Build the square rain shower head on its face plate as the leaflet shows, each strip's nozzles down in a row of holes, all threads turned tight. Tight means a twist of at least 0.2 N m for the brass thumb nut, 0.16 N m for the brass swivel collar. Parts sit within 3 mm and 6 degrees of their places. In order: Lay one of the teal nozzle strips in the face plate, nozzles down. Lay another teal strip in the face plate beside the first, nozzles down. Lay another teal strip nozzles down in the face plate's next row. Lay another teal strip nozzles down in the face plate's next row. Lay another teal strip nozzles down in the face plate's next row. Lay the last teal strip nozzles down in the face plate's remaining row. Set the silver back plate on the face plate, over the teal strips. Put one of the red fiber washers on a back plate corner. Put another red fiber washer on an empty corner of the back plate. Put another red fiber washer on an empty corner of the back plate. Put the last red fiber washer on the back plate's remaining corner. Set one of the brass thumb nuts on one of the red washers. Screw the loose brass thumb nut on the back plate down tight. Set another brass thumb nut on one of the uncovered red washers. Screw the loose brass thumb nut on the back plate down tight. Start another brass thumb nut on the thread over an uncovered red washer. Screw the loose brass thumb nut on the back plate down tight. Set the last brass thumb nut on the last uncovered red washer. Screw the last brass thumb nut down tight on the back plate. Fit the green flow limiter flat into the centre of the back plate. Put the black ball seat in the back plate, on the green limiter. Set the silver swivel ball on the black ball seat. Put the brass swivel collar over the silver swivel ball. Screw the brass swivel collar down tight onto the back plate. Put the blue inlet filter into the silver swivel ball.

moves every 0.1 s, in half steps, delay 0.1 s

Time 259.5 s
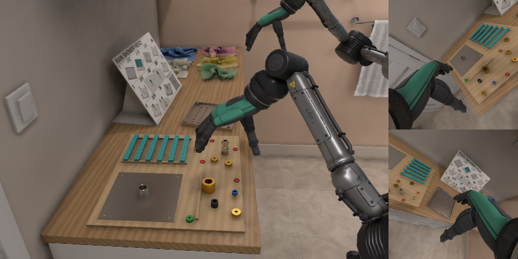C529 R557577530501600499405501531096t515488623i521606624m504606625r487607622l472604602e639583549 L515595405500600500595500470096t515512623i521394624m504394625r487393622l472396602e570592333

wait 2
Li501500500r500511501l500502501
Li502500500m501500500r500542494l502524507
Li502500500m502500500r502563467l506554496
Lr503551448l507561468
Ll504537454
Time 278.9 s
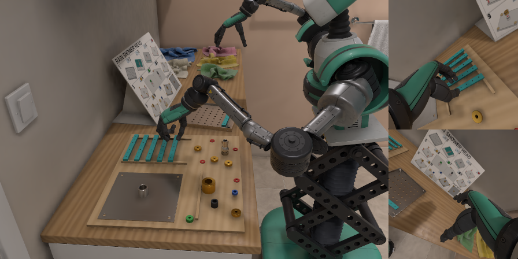C529 R535594610501600500401501511096t515488623i521606624m504606625r487607622l472604602e629575646 L477637488496600500600504491020t515471624i524435626m506435626r490459566l479461559e554609420

L500500500
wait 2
L502502501
L502516501
L503530502
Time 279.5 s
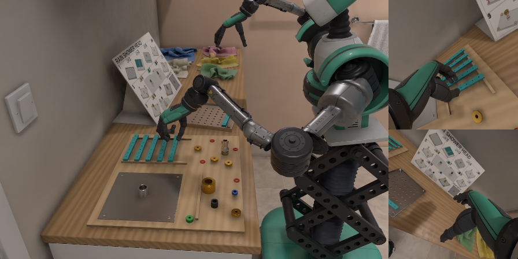C529 R535594610501600500401501511096t515488623i521606624m504606625r487607622l472604602e629575646 L477638488496600500600504491020t515471624i524435626m506435626r490459566l479461559e554609420

L503530499
L503524499
L502520501
L500518500
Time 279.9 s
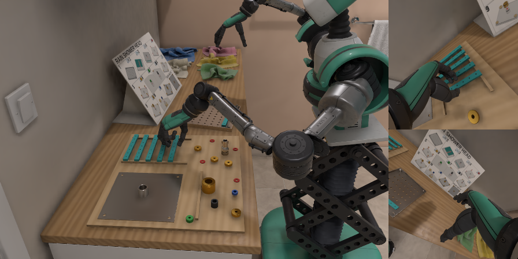C529 R535594610501600500401501511096t515488623i521606624m504606625r487607622l472604602e629575646 L477644489496600500600504491020t515471624i524435626m506435626r490459566l479461559e555612419

hold
L500502500
hold
Lt500495500i500506499m500506499
hold
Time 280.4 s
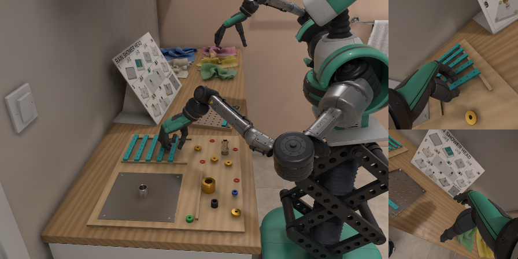C529 R535594610501600500401501511096t515488623i521606624m504606625r487607622l472604602e629575646 L477646489496600500600504491020t515471624i524435626m506435626r490459566l479461559e556612419

Li500506500
Lt500499500i500499500m501500500
Lt501494498i499502499m500502499
Lt501488496i499504498m500504498r500500497l500500498
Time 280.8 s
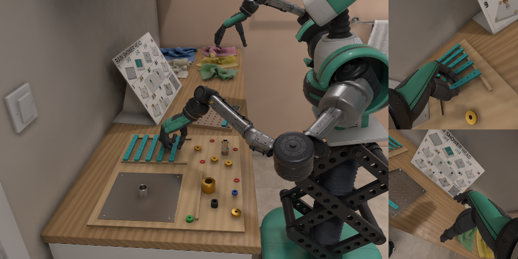C529 R535594610501600500401501511096t515488623i521606624m504606625r487607622l472604602e629575646 L477646489496600500600504491014t515468625i524439626m507439625r490459566l479461559e556612419

Lt502486495i499507498m499507497l501500497
Lt501487496r500500497
Li499507498r500500497l501499497
hold
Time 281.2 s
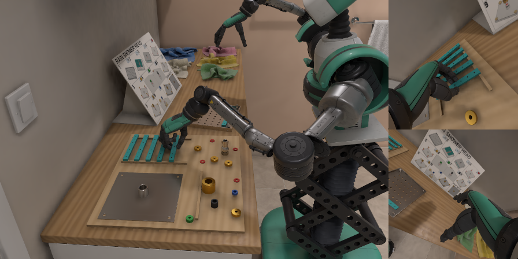C529 R535594610501600500401501511096t515488623i521606624m504606625r487607622l472604602e629575646 L477646489496600500600504491011t515466624i524440625m506440625r490459562l479461556e556612419

Lr500500497l500500498
Lr500500497l500500498
hold
L502492501r500499497l500499498
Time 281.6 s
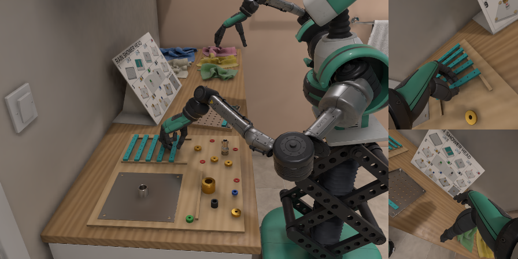C529 R535594610501600500401501511096t515488623i521606624m504606625r487607622l472604602e629575646 L477646489496600500600504491011t515466624i524440625m506440625r491460559l479460553e556612419

L503478502
L507466511500502500500
L518458525501504498500r499499499l500499499
L529452541500504496500e478484517
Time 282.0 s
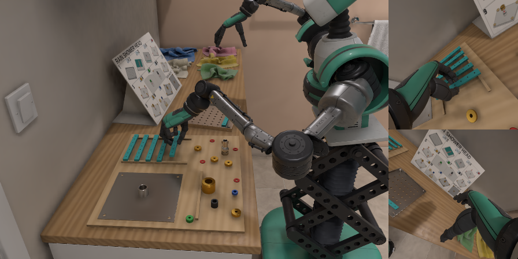C529 R535594610501600500401501511096t515488623i521606624m504606625r487607622l472604602e629575646 L479640491496600501599504490011t515466624i524440625m506440625r490458557l479459552e554611420

L540444554499506495500
L545442565498506496500
L548446568498506496500
L552456573499508495500
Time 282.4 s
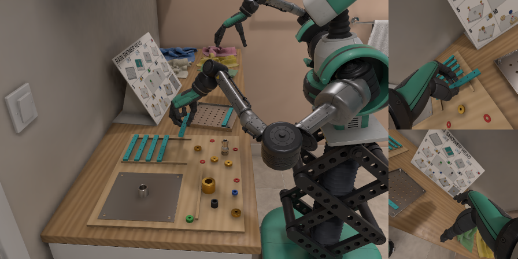C529 R535594610501600500401501511096t515488623i521606624m504606625r487607622l472604602e629575646 L489628505499600500599501486011t515466624i524440625m506440625r490458556l478459551e547608428

L555466575499508495500
L556480578499506495500
L557494581500506496500e476498560
L557510581500506496500e481502559
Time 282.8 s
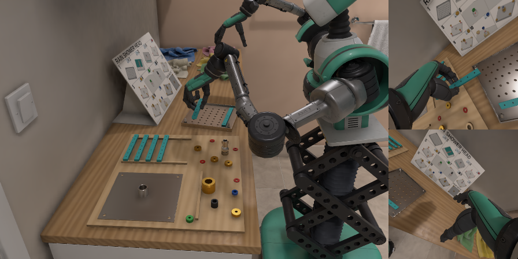C529 R535594610501600500401501511096t515488623i521606624m504606625r487607622l472604602e629575646 L501623522503600499598497481011t515466624i524440625m506440625r490458556l478459551e541607440

L556524578499506495500e486510559
L553538574499508495500
L549548569500508496500
L547554566500506496500
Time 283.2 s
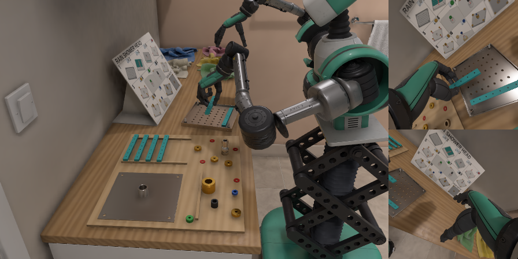C529 R535594610501600500401501511096t515488623i521606624m504606625r487607622l472604602e629576646 L512631539506600498597493475011t515466624i524440625m506440625r490458556l478459551e539610453

L544558559500506496500
L536552549500506496500
L525538536
L515524521501502498500
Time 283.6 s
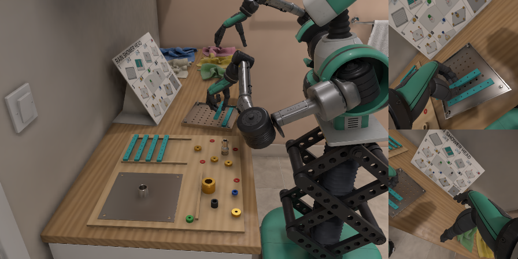C529 R535594610501600500401501511096t515488623i521606624m504606625r487607622l472604602e629576646 L520642550509600497596490472011t515466624i524440625m506440625r490458556l478459551e540615462

hold
hold
hold
hold
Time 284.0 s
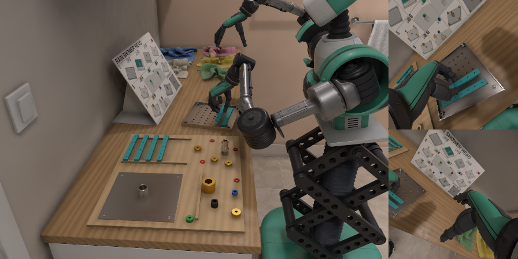C529 R535594610501600500401501511096t515488623i521606624m504606625r487607622l472604602e629576646 L521643551510600498595490471011t515466624i524440625m506440625r490458556l478459551e541616462

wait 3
L500502500
L499506502
L499510502
L499510502
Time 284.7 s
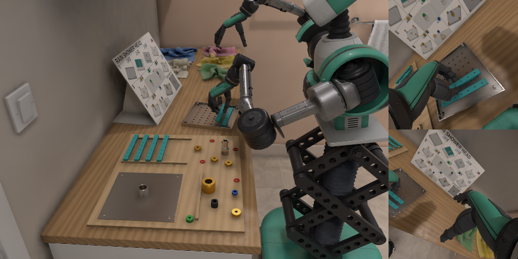C529 R535594610501600500401501511096t515488623i521606624m504606625r487607622l472604602e629576646 L520644551510599498595490472011t515466624i524440625m506440625r490458556l478459551e541616462

L498510499
L500510500
L500508500
L500508500
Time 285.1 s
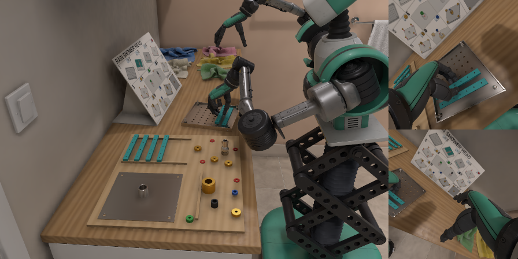C529 R535594610501600500401501511096t515488623i521606624m504606625r487607622l472604602e629576646 L520647551510600498595490471011t515466624i524440625m506440625r490458556l478459551e541617462

L500508500
L500506500e498496499
hold
hold
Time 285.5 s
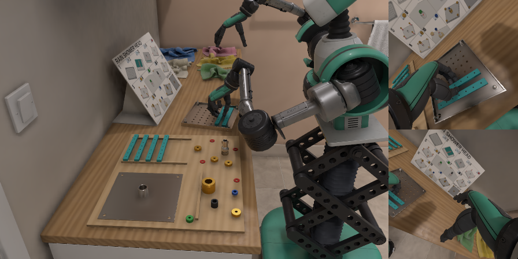C529 R535594610501600500401501511096t515488623i521606624m504606625r487607622l472604602e629576646 L520648551510600498595490471011t515466624i524440625m506440625r490458556l478459551e541617462

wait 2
Lt500494499i499504499m500503499
Lt499500500i500500501m500501500
Lt500501500i500499500m500499500
L500498500t500501500i500498500m500498500
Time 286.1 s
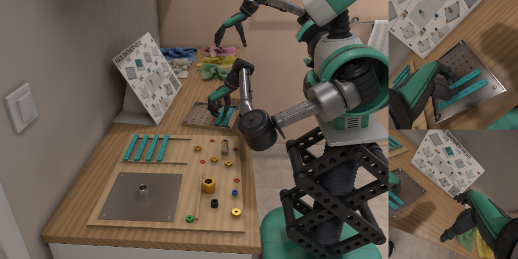C529 R535594610501600500401501511096t515488623i521606624m504606625r487607622l472604602e629576646 L520648551510600498595490472013t515467624i523440626m506439625r490458556l478459551e541617461

L500488500t500502500m500498500
L500476500i500499500
L500480500i500499500
Lm500499500r500501502l501502502
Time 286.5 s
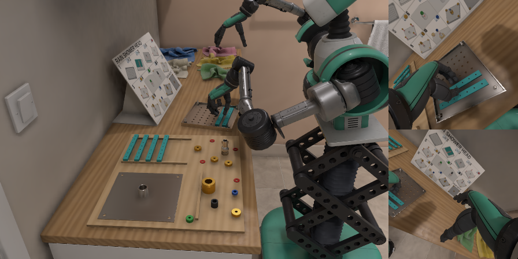C529 R535594610501600500401501511096t515488623i521606624m504606625r487607622l472604602e629576646 L520646551510599498595490472016t514469624i523438626m506437625r490458556l478459551e541616462

Lr500501506l500502505
Lt501501500i500499500r500501505l500501504
L498496496t501502500i500499500m500499500l500500503
L488480486499498502500i500499500m500499500r500500502
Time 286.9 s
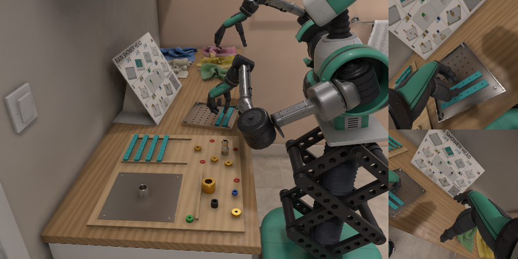C529 R535594610501600500401501511096t515488623i521606624m504606625r487607622l472604602e629576646 L520645551510600498595490471018t515470624i524436626m506436625r490459561l478461555e541616462

L475462471501496503500t500501500r500500502l500500502
L462448454501494503500r500500502
L449440441500494504500r500500502
L446436435500494504500r500500502l501500502
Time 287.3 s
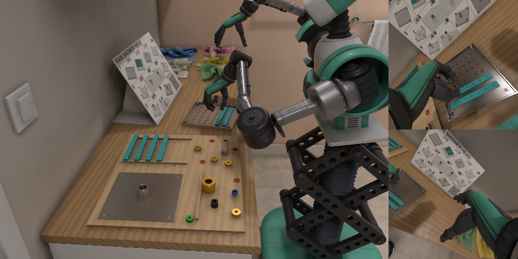C529 R535594610501600500401501511096t515488623i521606624m504606625r487607622l472604602e629575646 L513636543508600498596492475020t515471624i524436626m506436625r490459564l478461557e539612455

L442440433500494504500r500500502e495468450
L440448429501492505500e500468446
L437458427501492505500
L434468423500494504500
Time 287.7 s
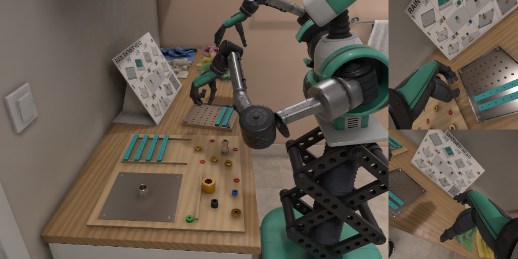C529 R535594610501600500401501511096t515488623i521606624m504606625r487607622l472604602e629575646 L501624528504600499598496480020t515471624i524436626m506436625r490459566l479461559e539605444

L432482419500494504500
L432500419501492505500
L432516422501492505500
L434530423500494504500
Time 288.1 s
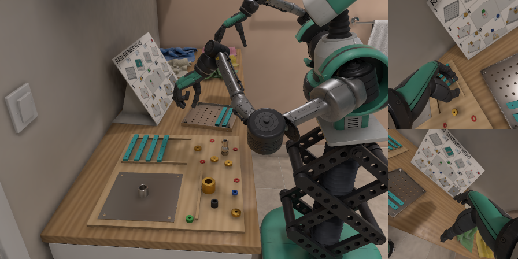C529 R535594610501600500401501511096t515488623i521606624m504606625r487607622l472604602e629575646 L486621511501600500599499485020t515471624i524436626m506436625r490459566l479461559e543605433

L437542427500494504500
L442552433501492505500
L450554440501492505500e522510471
L462546454
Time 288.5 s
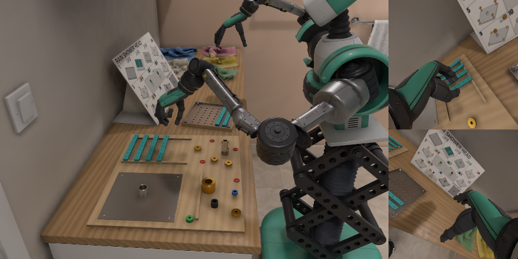C529 R535594610501600500401501511096t515488623i521606624m504606625r487607622l472604602e629575646 L474630497498600500599502489020t515471624i524436626m506436625r490459566l479461559e547607428

L475534468501496503500
L488518486
hold
hold
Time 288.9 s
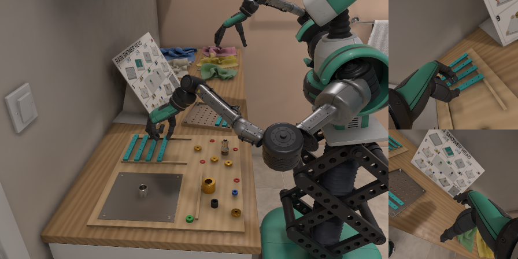C529 R535594610501600500401501511096t515488623i521606624m504606625r487607622l472604602e629575646 L468637489496600500600504492020t515471624i524436626m506436625r490459566l479461559e550608425

L502500501
hold
hold
hold
L502514501
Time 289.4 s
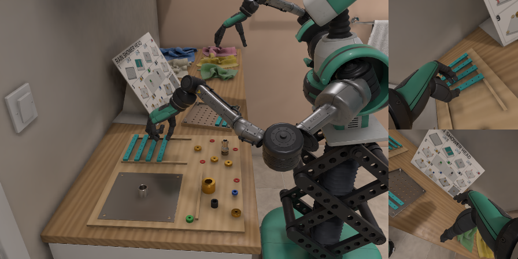C529 R535594610501600500401501511096t515488623i521606624m504606625r487607622l472604602e629575646 L468637489496600500600504492020t515471624i524436626m506436625r490459566l479461559e550609425

L504530500
L503532499500502500500
L501526498
L501520498
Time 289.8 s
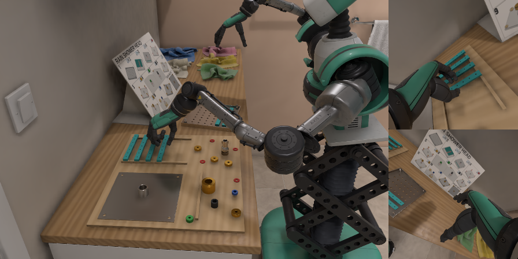C529 R535594610501600500401501511096t515488623i521606624m504606625r487607622l472604602e629575646 L468644489496600500600504491020t515471624i524436626m506436625r490459566l479461559e551611424

L502518501
L502510501
hold
hold
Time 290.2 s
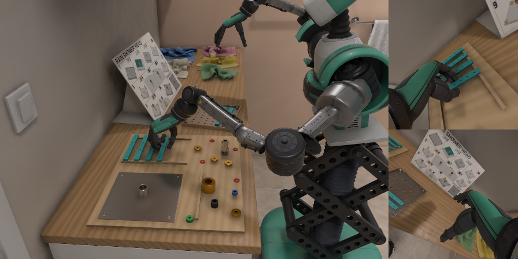C529 R535594610501600500401501511096t515488623i521606624m504606625r487607622l472604602e629575646 L468646489496600500600504491020t515471624i524436626m506436625r490459566l479461559e552612424

Lt500498500i500504500m500503500
Lt500495500i500506500m500505500
Li500506500m500505500
L500500500t500496500i500506500m500505500
Lt500498499i500503499m500501499
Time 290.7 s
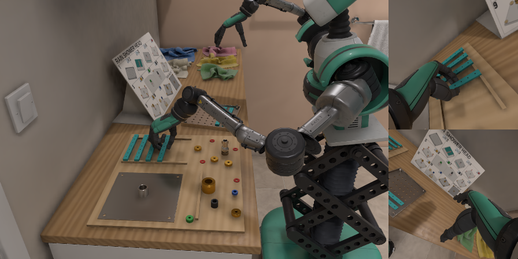C529 R535594610501600500401501511096t515488623i521606624m504606625r487607622l472604602e629575646 L468646489496600500600504491013t515469625i524441626m506440626r490459566l479461559e552612424

Lt500492498i499504498m500503498r500500499l500500499
Lt501486496i499506497m500505497r500500497l500500497
Lt502485495i499507497m500506497l501500497
Lt502485495i499508497m499507497r500500497
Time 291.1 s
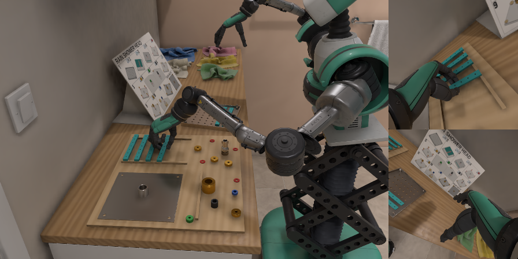C529 R535594610501600500401501511096t515488623i521606624m504606625r487607622l472604602e629575646 L468646489496600500600504491011t515467624i524441625m507440625r490459563l479461557e552612424

Lr500500497l501499498
Li498508498l500500498
Lr500500497l500500498
Ll500500498
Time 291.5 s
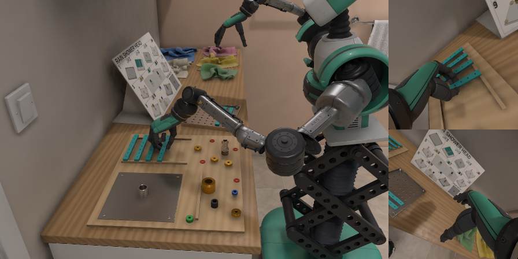C529 R535594610501600500401501511096t515488623i521606624m504606625r487607622l472604602e629575646 L468646489496600500600504491011t515467624i524441626m506440625r490459560l479460554e552612424

L500496500r500499497l500499498
L502486501
L506472506
L516460519500502500500r500499498l500499498
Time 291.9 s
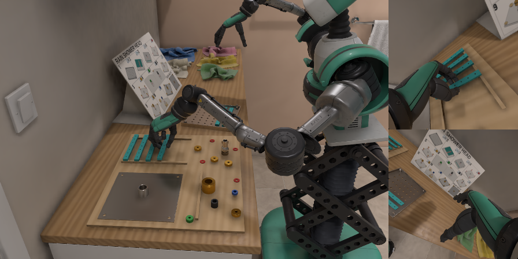C529 R535594610501600500401501511096t515488623i521606624m504606625r487607622l472604602e629575646 L469643490496600500600504491011t515467624i524441626m506441625r490459558l479459552e551611424

L526454534499504497500
L537446550499506495500
L545442562499506495500e474480528
L550444568499506495500e472478532
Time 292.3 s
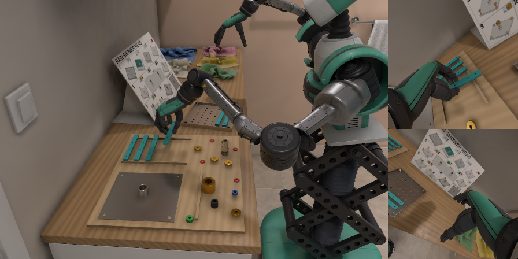C529 R535594610501600500401501511096t515488623i521606624m504606625r487607622l472604602e629575646 L476632500499600500599501488011t515467624i524441626m506441625r490458556l478459551e547608429

L553450571499506495500
L557460576500506496500
L558472579499508497500
L559488580499508495500
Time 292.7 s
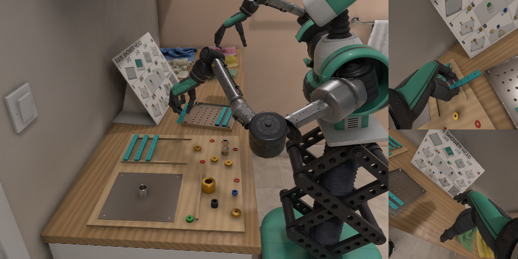C529 R535594610501600500401501511096t515488623i521606624m504606625r487607622l472604602e629576646 L488623517501600500598499483011t515467624i524441626m506441625r490458556l478459551e541606438

L561502581499506495500
L559518580499506495500
L557532576499506495500
L554542572500508496500e496514549
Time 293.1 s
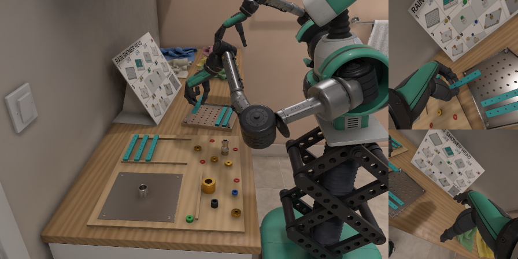C529 R535594610501600500401501511096t515488623i521606624m504606625r487607622l472604602e629576646 L500626532505600499598495479011t515467624i524441626m506441625r490458556l478459551e539607448

L552550569500508496500i498509497m500506498r499499500
L548556564500506496500
L542556558500506496500
L533546543
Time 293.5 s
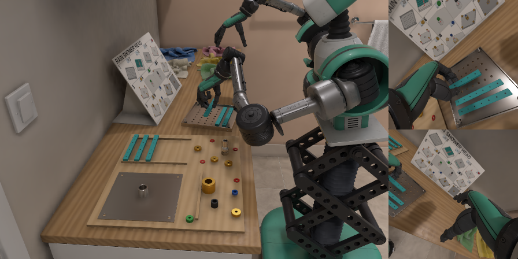C529 R535594610501600500401501511096t515488623i521606624m504606625r487607622l472604602e629576646 L512639549508600498596491473011t515467624i523441626m506441625r490457556l478459551e539613461

L523532528499502497500
L511516513
hold
L500500500
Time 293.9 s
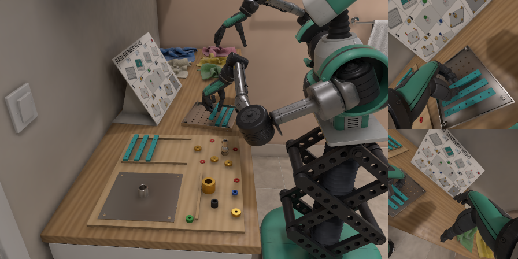C529 R535594610501600500401501511096t515488623i521606624m504606625r487607622l472604602e629576646 L515643552510599497596490472011t515467624i523441626m506441625r489457556l478459551e540615464

hold
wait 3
L500502500
L497506501
L497508501502498501500
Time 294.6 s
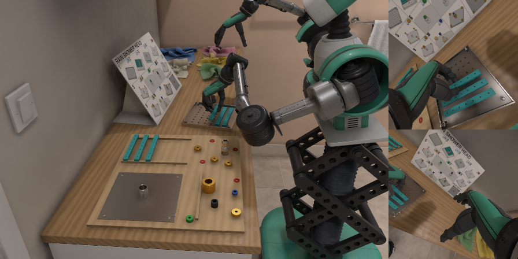C529 R535594610501600500401501511096t515488623i521606624m504606625r487607622l472604602e629576646 L514644553510599497596490472011t515467624i523441626m506441625r489457556l478459551e540615464

L497508501503496499500
L499510502
L500510500
L500510500
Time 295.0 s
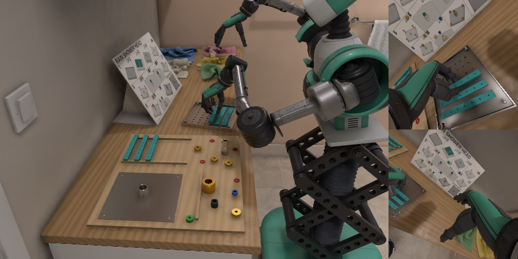C529 R535594610501600500401501511096t515488623i521606624m504606625r487607622l472604602e629576646 L514646553510599499596490474011t515467624i523441626m506441625r489457556l478459551e541616464

L500510500
L500508500
L500506500
hold
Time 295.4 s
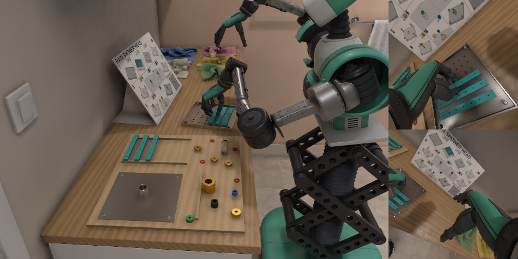C529 R535594610501600500401501511096t515488623i521606624m504606625r487607622l472604602e629576646 L514648553510600499596490474011t515467624i523441626m506441625r489457556l478459551e541617464

hold
L500500500
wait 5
Lt500492498i500505498m500503499
L500498500t500499500i500501500m500501500
Lt500501500i500499500m500499500
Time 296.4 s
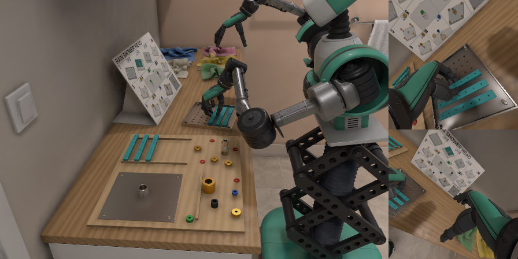C529 R535594610501600500401501511096t515488623i521606624m504606625r487607622l472604602e629576646 L514648553510599499596490474011t515467624i523441626m506440625r489457556l478459551e541617464

L500496500t500501500i499498500m500498500
L500486500t500502500i499498500m500498500
L500476500t500502500i500498500m500498500
L500480500
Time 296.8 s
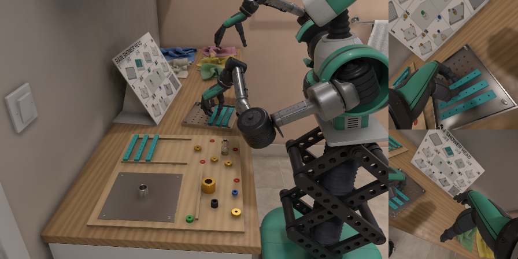C529 R535594610501600500401501511096t515488623i521606624m504606625r487607622l472604602e629576646 L514647553510599499596490474016t515469624i523439626m506438626r489457556l478459551e541616464

Lt501500500i500497500m500498500r500501502l500501504
Lt500499500r500502506l500501503
Li500499500r500501504l501502506
L498498496t500501500i501499499l501500503
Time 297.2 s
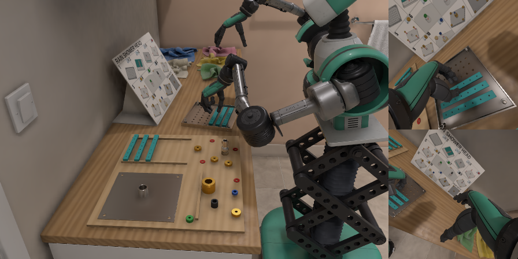C529 R535594610501600500401501511096t515488623i521606624m504606625r487607622l472604602e629576646 L514645553510599499596490474019t515470624i523436626m506436626r490459560l478460554e540616464

L489484487499498502500r500500502l500500503
L476468474501496503500l500500502
L464454459501496503500r500500502
L455444447501496503500r500500502
